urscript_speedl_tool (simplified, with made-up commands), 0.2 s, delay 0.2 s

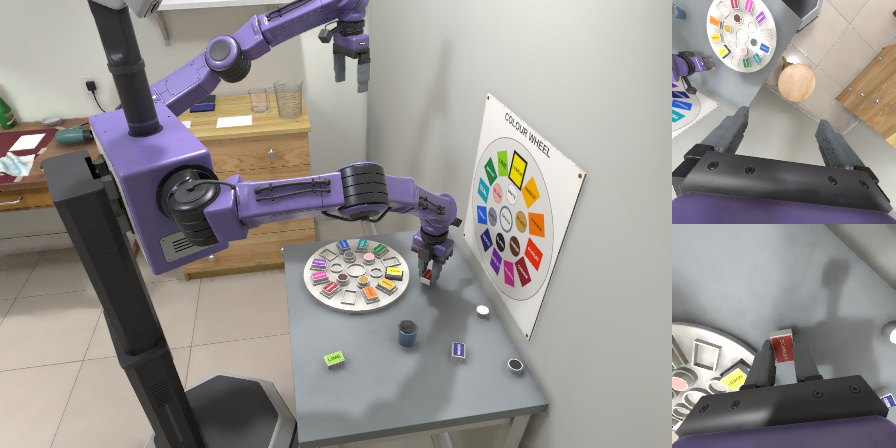R 228 825 901, 1 100 1, 78 0 -62, 27. L 30 397 1187, 0 100 0, -55 0 84, 94. Base. Camera 864, -2 59 81, 100 3 0

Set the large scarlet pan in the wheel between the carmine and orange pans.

right: speedl(in_tool([-0.175, -0.155, -0.014, 0.02, -0.02, -0.45]), a=5)
right: rq_move(189)
left: speedl(in_tool([0.000, 0.000, 0.000, 0.00, 0.00, 0.00]), a=5)
left: rq_move(0)
set_base([0.000, 0.000, 0.00])
